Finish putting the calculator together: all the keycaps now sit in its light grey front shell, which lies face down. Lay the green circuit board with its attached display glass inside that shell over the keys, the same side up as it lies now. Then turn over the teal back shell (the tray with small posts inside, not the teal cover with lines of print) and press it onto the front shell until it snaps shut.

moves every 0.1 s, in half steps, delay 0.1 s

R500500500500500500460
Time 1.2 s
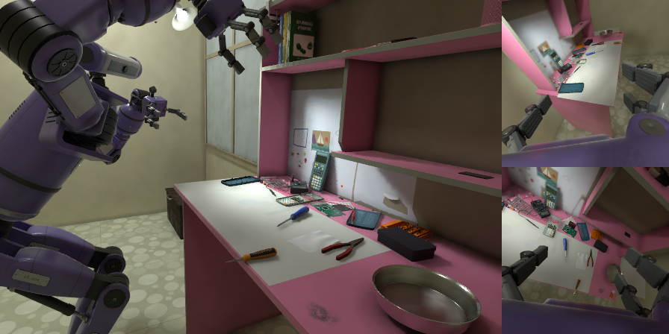C512 R501475440566573518553471420128e414477378 L417519570573536442437505423128e323564619

R502508505499500502460
R508522512499502506460
R512544526498504514460
R520566538497504521469
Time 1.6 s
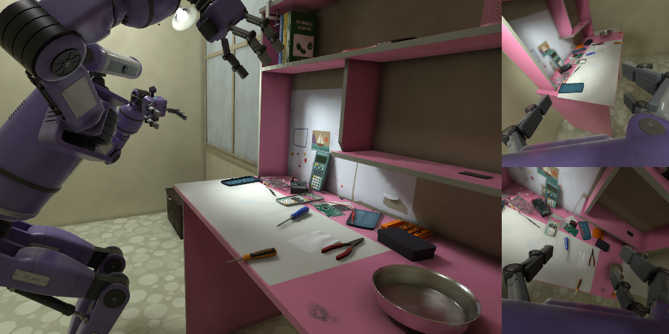C512 R502478442564575517553473420107e415477378 L417519570573536442437505423128e323564619

R524580544495506524500
R525584547494506526500e589524530
R524584549496506527500
R526584549496508527500
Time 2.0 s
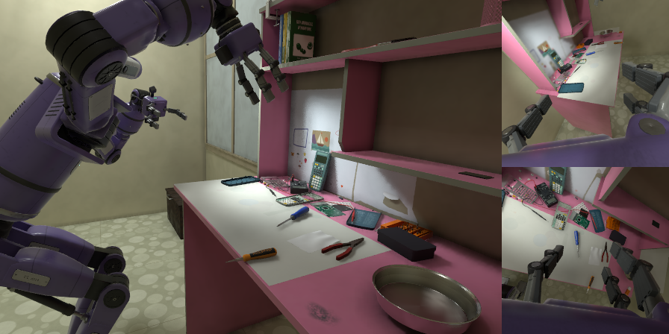C512 R507496452549587511554480418084e430479383 L417519570573536443437505423128e323564619

R526584549496508527500
R526586549496506527500e606586560
R524586549494506526500e580564559
R523584550494506526500e564544561
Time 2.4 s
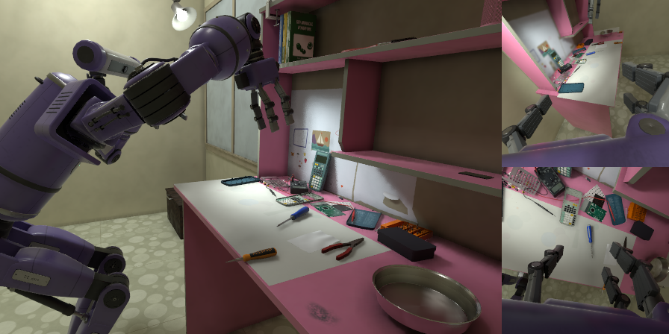C512 R512512462532594507553489416084e455496394 L417519570573536443437505423128e323564619

R523584550494506526500e549528556
R524584549494506526500e544520553
R525580547495506524500e539522553
R525578545497506521500e534518551
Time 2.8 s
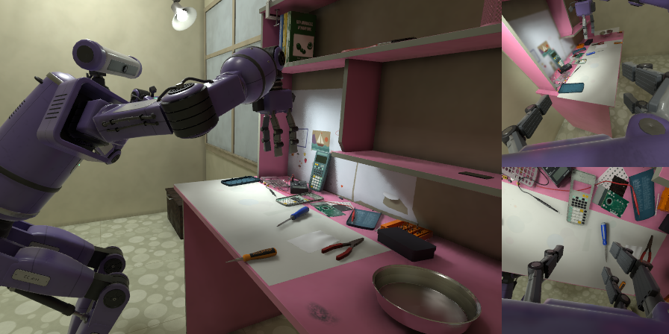C512 R517531473512599502550496414084e467504407 L417519570573536443437505423128e323564618

R527572541499504513500e526522543
R530562536500502504500e521528536
R530558531e518526533
R531558532500500500500e517524534
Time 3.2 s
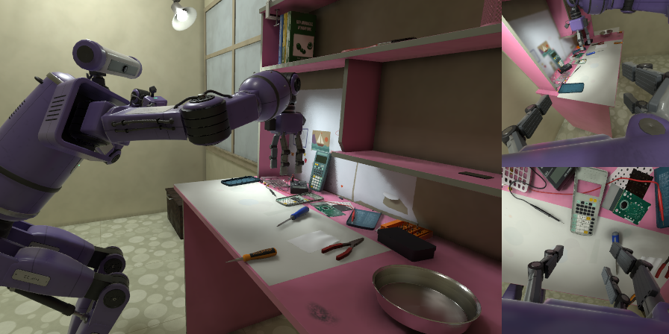C512 R524549483500600500547500412084e474509418 L417519570573536442437505423128e323564619

R531556532
R530552530
R525542523
R517530517
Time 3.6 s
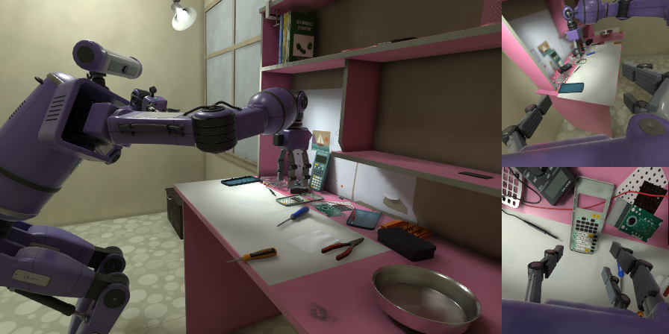C512 R531561490499600499548500412084e478515426 L417519570573536442437505423128e323564619

R509516509
R503506503
R500500500501500498500
hold
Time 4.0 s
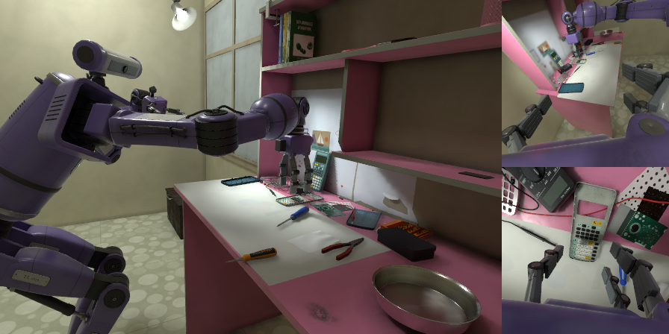C512 R533564492500600500548500412084e478517429 L417519570573536442437505423128e323564619

hold
Re499490497
Re498472495
R502498501e496462494
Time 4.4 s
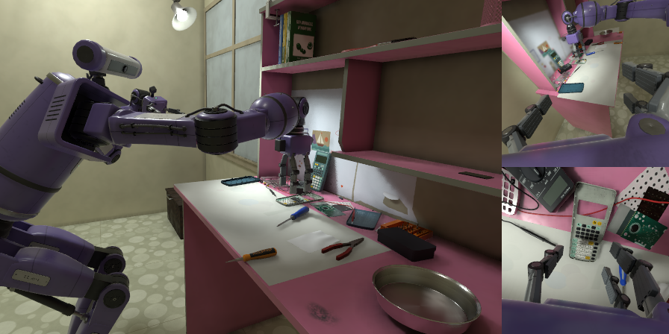C512 R533564492500600500548500412084e478516428 L417519570573536442437505423128e323564619

Re497464497
Re495462496
Re497462501
Re496464500
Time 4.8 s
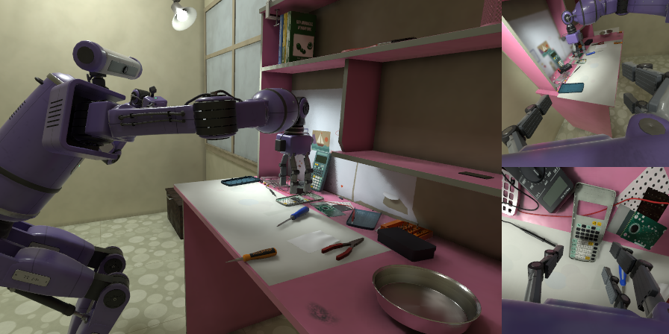C512 R533564492500600500548500412084e478508428 L417519570573536442437505423128e323564619

Re496466500
Re497464503
R500500500e497466503
Re496476500
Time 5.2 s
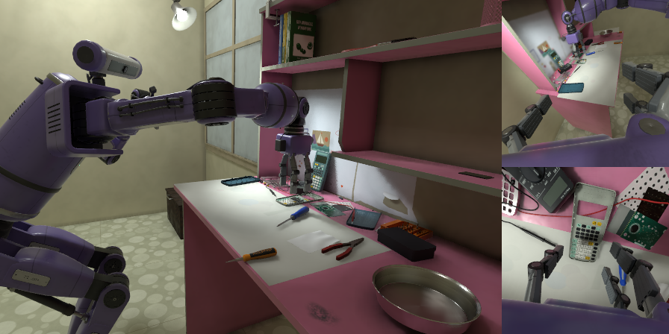C512 R533564492500600500548500412084e477500428 L417519570573536442437505423128e323564619

hold
hold
hold
hold
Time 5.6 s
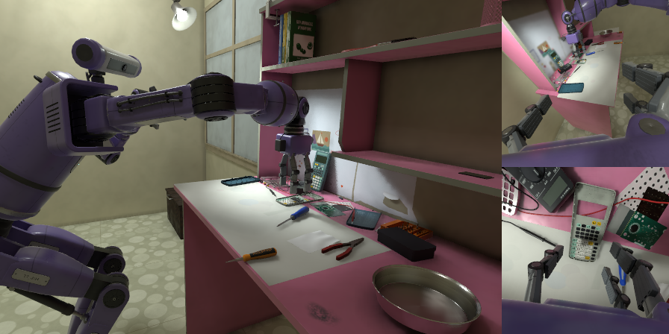C512 R533564491500600500548500412084e477497429 L417519570573536442437505423128e323564618

R500506500500500500495
R502516501
R501528503
R501534503
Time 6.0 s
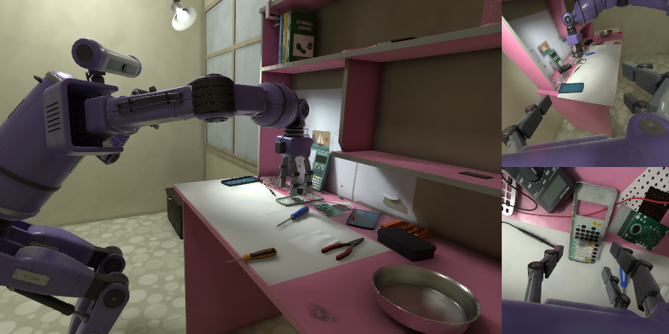C512 R533566492500600500548500412084e477498429 L417519570573536442437505423128e323564618

R501532503
R502526501
R500518500
R500514500
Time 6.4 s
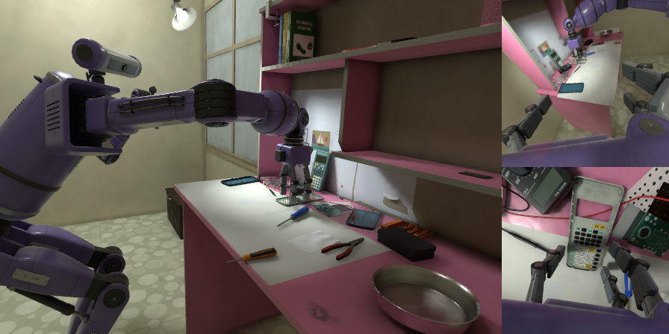C512 R533572492500600500548500412079e477500430 L417519570573536442437505423128e323564618

R500512500
R500508500
R500504500
hold
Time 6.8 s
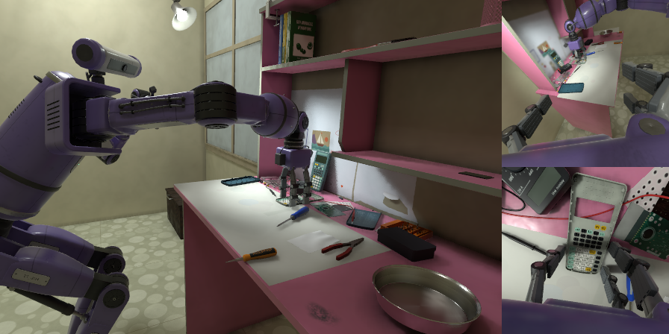C512 R533575492500600500548500412079e478501430 L417519570573536442437505423128e323564618

hold
R500500500500500500496
hold
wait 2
R500498500500500500497
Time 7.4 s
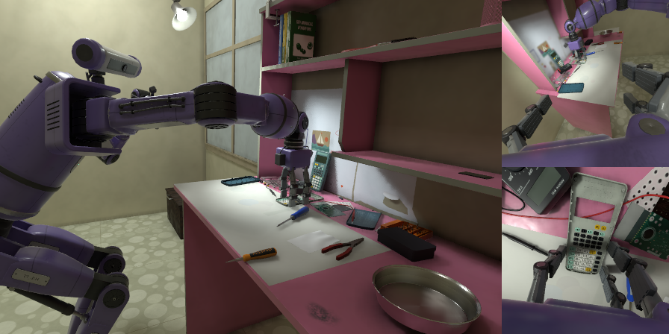C512 R533575492500600500548500412075e478501430 L417519570573536442437505423128e323564618

hold
R500500500
hold
R500500500500500500494
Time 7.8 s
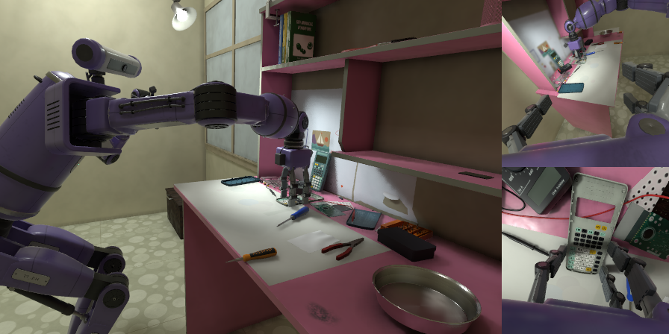C512 R533575492500600500548500412073e478501430 L417519570573536442437505423128e323564618

hold
hold
hold
hold
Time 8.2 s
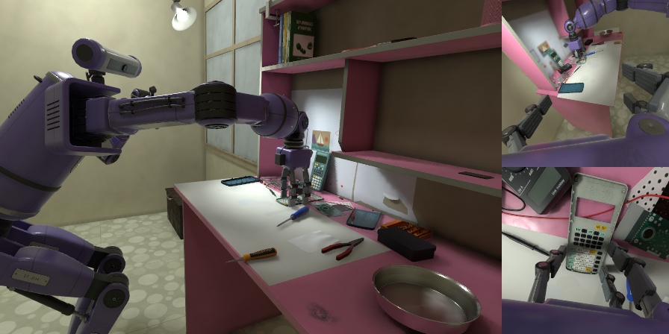C512 R533575492500600500548500412072e478501430 L417519570573536442437505423128e323564618

hold
hold
hold
R500498500
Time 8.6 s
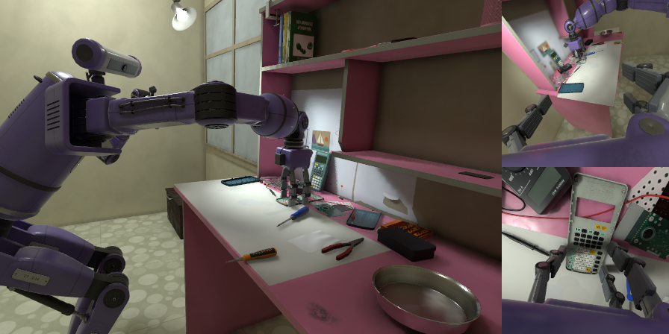C512 R533575492500600500548500412072e478501430 L417519570573536442437505423128e323564618

R500496500
R500496500
R500494500
R500492500
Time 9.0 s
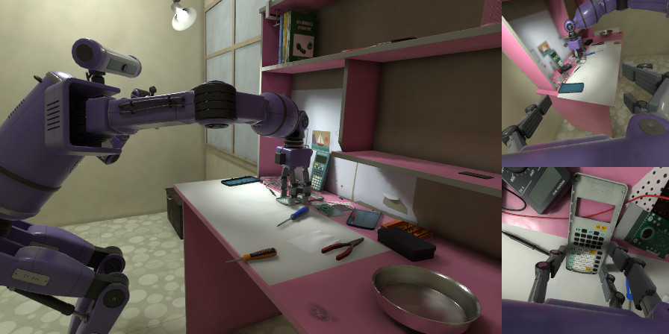C512 R533574492500600500548500412072e478501430 L417519570573536442437505423128e323564618

R500492500
R500490500
R500486500
R500484500
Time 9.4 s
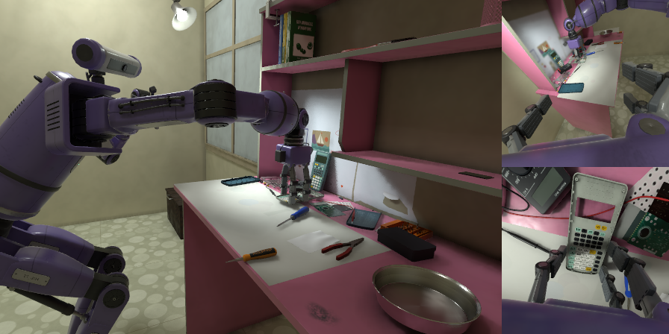C512 R533573492500600500548500412072e477501430 L417519570573536442437505423128e323564618

R500484500
R500486500
R500486500
R500488500
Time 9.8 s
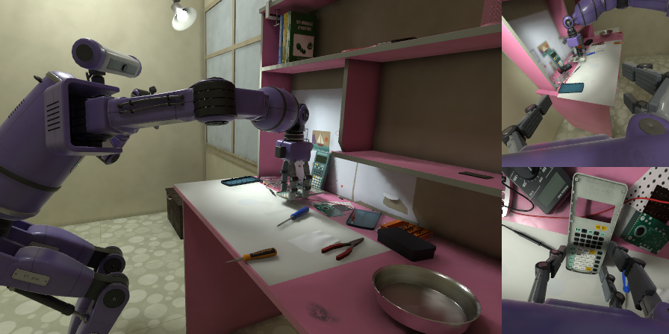C512 R533569492500600500548500412072e477499429 L417519570573536442437505423128e323564618

hold
hold
hold
R500498496
R499494488
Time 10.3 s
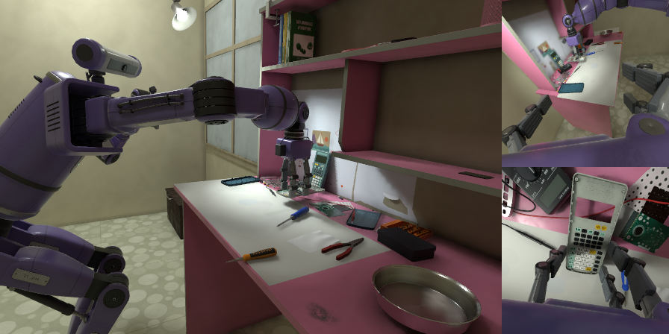C512 R533568492500600500548500412072e477499429 L417519570573536442437505423128e323564618

R496490480
R494486471
R493486457
R493486444
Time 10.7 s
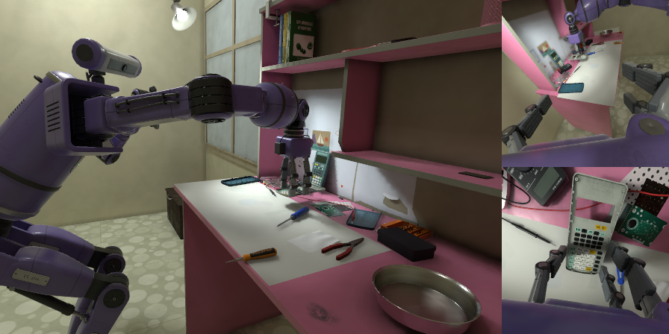C512 R532565487500600500548500412072e476498425 L417519570573536442437505423128e323564618

R493490430
R492494421
R492496417e469488448
R494498413
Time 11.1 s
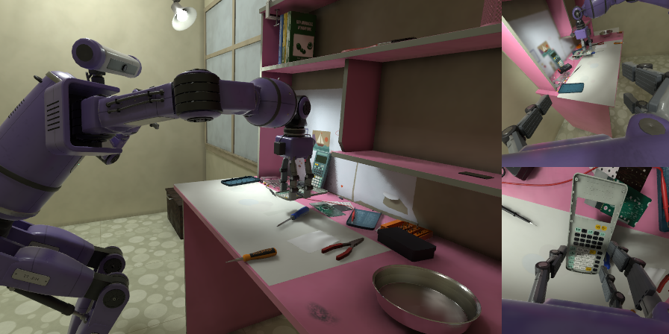C512 R530563471500600500548500412072e470497414 L417519570573536442437505423128e323564618

R493500411
R492500408
R491500410
R493500411
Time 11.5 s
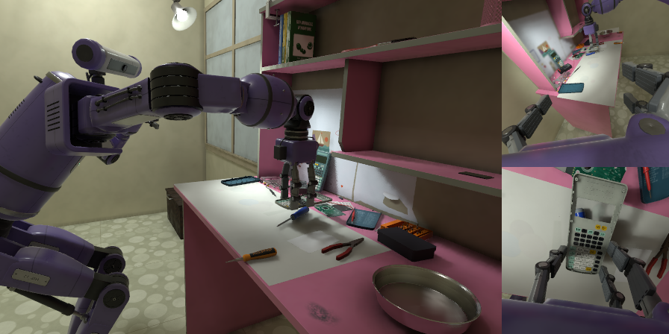C512 R529563451500600500548500412072e462495402 L417519570573536442437505423128e323564618

R493500411
R493498411497502501500
R494500409
R494500409
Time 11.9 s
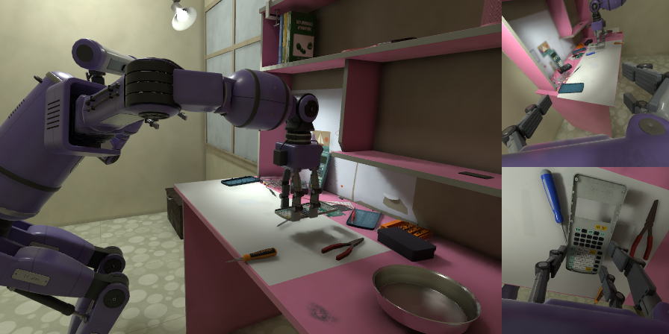C512 R527563431500600499547500412072e453494393 L417519570573536442437505423128e323564618

R491500410
R493500411
R493500411
R493500411
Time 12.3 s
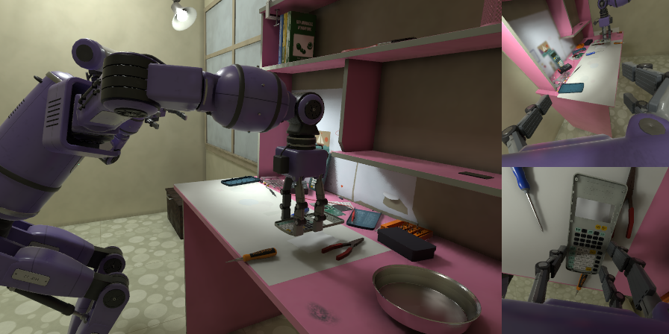C512 R525563411500600499547500412072e446493387 L417519570573536442437505423128e323564618

R491500410
R493498411
R493498411
R493500411
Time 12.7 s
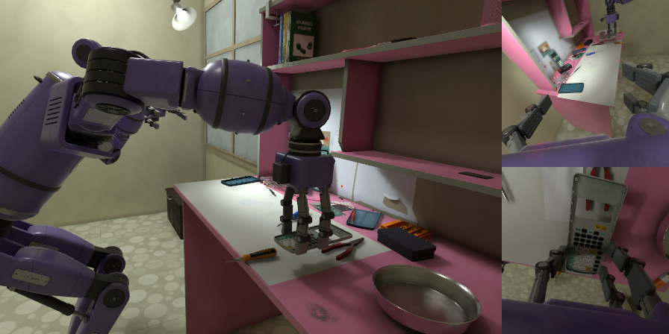C512 R524563391499600500547500412072e441492384 L417519570573536442437505423128e323564618

R493504415e493506492
R495508425
R496514437
R496522447497500501500
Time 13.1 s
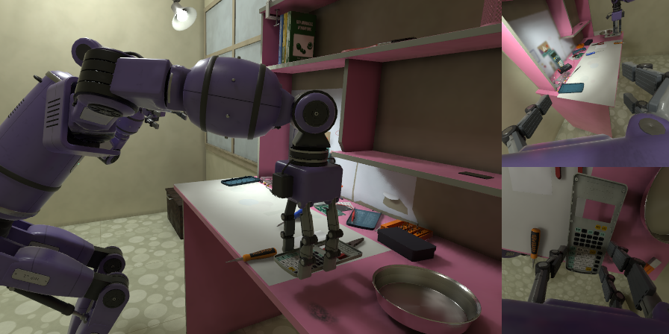C512 R522565373500600500547500412072e439492383 L417519570573536442437505423128e323564618

R499524464
R501526478
R500526487498500499500
R500524496
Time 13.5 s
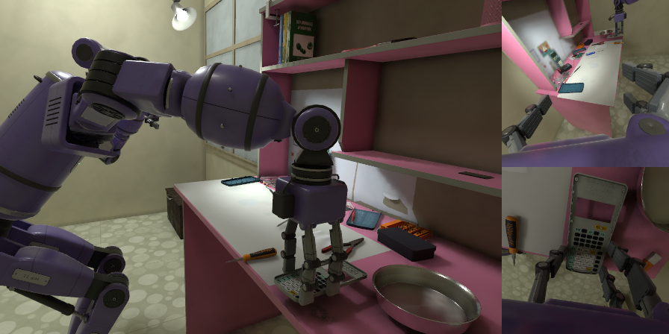C512 R522570365499600499547500412072e441493384 L417519570573536442437505423128e323564618

R501518498
R500514500
R500508500
R500504500
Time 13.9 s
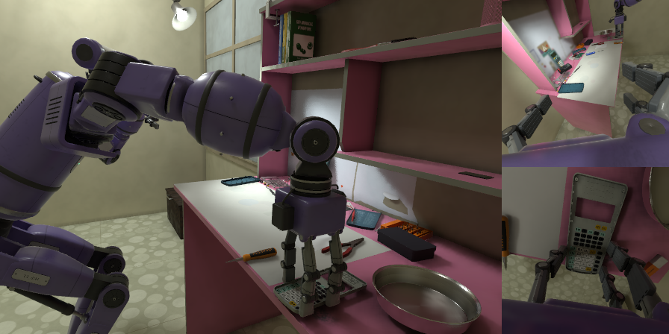C512 R522574365499600499547499412072e442494384 L417519570573536442437505423128e323564618

R500502500
hold
hold
R500502500
hold
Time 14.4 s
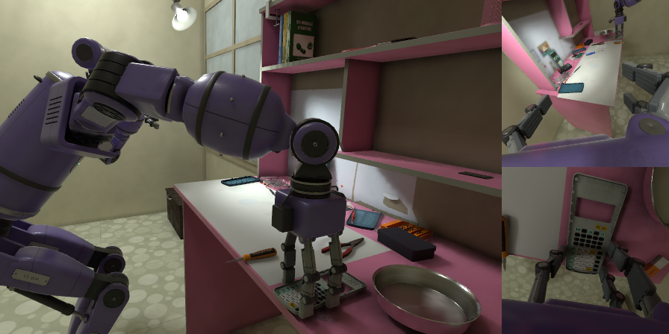C512 R522575365499600499547499412072e442494384 L417519570573536442437505423128e323564618

R500504500
hold
R500502500
R500502500
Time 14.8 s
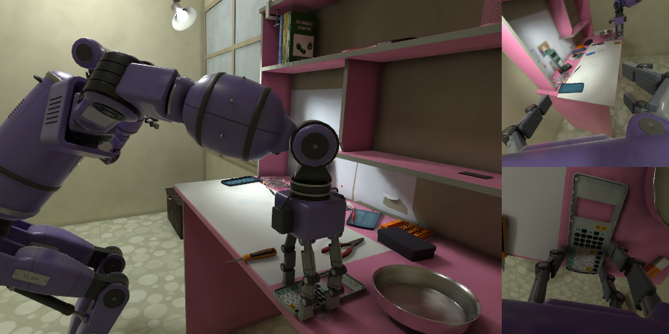C512 R522575365499600499547499412072e442494384 L417519570573536442437505423128e323564618

hold
R500502500
hold
hold
R500502500500500500510
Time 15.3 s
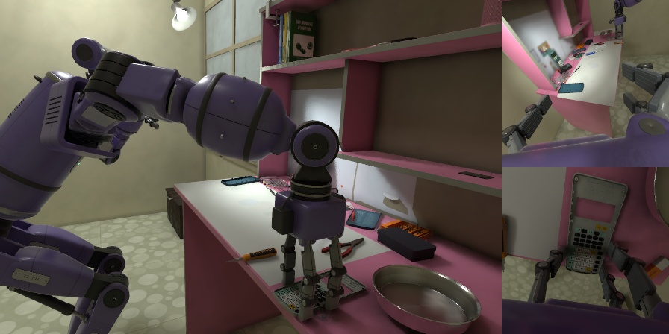C512 R522576365499600499547499412072e443494384 L417519570573536442437505423128e323564618

hold
hold
hold
R500500500
